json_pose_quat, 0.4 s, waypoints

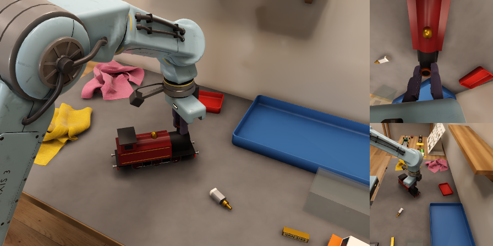R 574 -87 99, 0 0 -100, 51 86 0, 19. Base. Camera 56 -373 563, 70 36 -62, 47 -88 2
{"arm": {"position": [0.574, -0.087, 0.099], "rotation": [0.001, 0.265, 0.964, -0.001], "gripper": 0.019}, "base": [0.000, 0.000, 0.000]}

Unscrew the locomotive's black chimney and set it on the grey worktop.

{"arm": {"position": [0.567, -0.087, 0.098], "rotation": [-0.002, -0.169, 0.986, -0.001], "gripper": 0.001}}
